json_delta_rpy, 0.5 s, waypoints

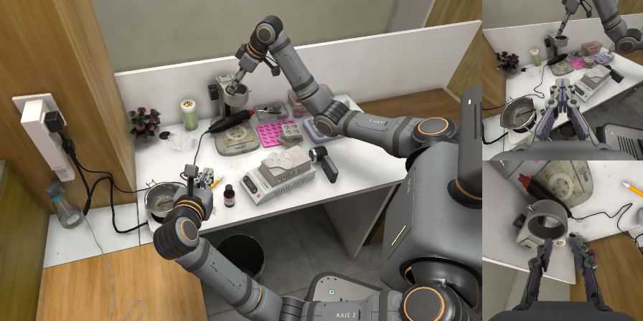R 662 -381 251, 47 3 -88, -7 100 0, 38. L 572 28 275, 18 -93 -33, -98 -20 2, 0. Camera 313 477 899, 24 -62 -74, -94 -35 0

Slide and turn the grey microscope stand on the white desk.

{"right": {"position": {"x": 0.7, "y": 3.0, "z": -52.6}}, "left": {"position": {"x": 0.2, "y": 0.0, "z": -0.6}}}
